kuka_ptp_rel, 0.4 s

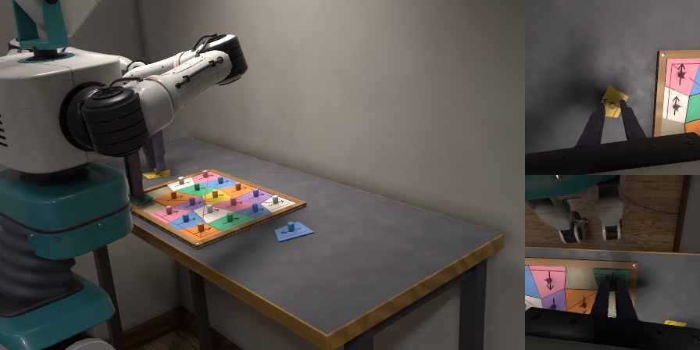R joints 99 -10 -99 97 -82 78 119, 287 122 31, 0 0 -100, 23 97 0, 12. L joints 105 53 -112 108 -84 78 -127, 442 256 30, 0 0 -100, 0 -100 0, 32. Torso joints 329. Base. Camera -442 -1071 515, 66 68 -33, 70 -71 -8

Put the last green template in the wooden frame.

R: PTP_REL {A1 -0.56, A2 -0.40, A3 -0.66, A4 -0.25, A5 -0.57, A6 -0.52, A7 0.18}
R: GRIP(0.0)
L: PTP_REL {A1 -1.13, A2 -0.18, A3 -0.38, A4 -0.21, A5 -0.95, A6 -1.06, A7 0.11}
